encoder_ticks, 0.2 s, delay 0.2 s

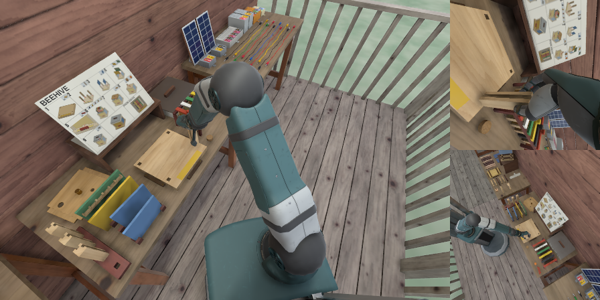R joints -22 42 105 -12 -43, 642 220 173, 40 -29 -87, 57 82 -1, 24, tips 17 30 124, 25 69 125, 4 69 123. Torso joints 689. Base. Head -9 55. Camera 10 161 870, 56 -9 -82, -16 -99 0
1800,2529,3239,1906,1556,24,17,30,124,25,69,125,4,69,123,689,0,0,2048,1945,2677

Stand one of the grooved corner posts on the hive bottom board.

1800,2556,3233,1889,1556,9,19,61,110,22,54,120,5,54,118,689,0,0,2048,1945,2677
